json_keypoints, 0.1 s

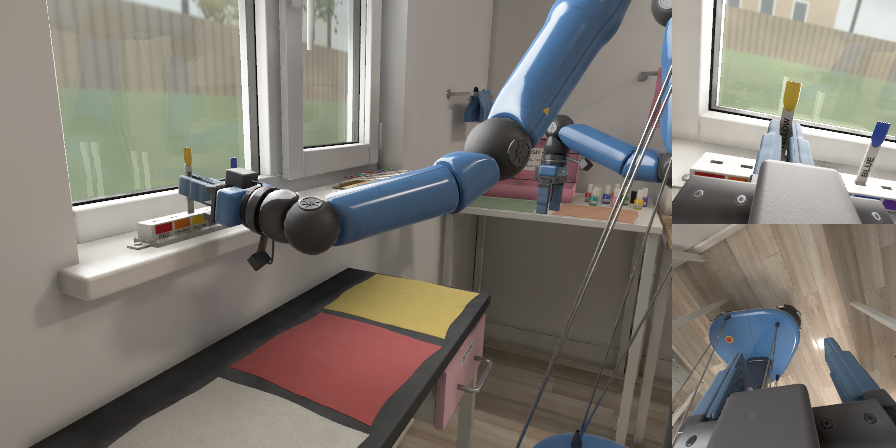R 332 -248 906, 1 5 -100, 6 -100 -5, 87. L 459 766 1056, 94 29 17, 30 -95 0, 11. Base. Camera -218 1093 1163, 71 -66 -23, -68 -73 0
{"right": {"points": [331.1, -254.3, 1025.4, 328.9, -194.9, 908.2, 335.3, -301.6, 903.0]}, "left": {"points": [346.6, 731.1, 1035.4, 464.1, 751.5, 1056.1, 454.7, 781.3, 1056.0]}, "base": [0.0, 0.0, 0.000]}

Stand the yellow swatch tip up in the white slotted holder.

{"right": {"points": [331.7, -253.7, 1025.3, 329.3, -194.4, 908.1, 335.8, -301.1, 902.8]}, "left": {"points": [346.9, 731.5, 1032.2, 464.2, 752.9, 1052.4, 455.5, 780.6, 1052.3]}, "base": [0.0, -0.1, 0.000]}
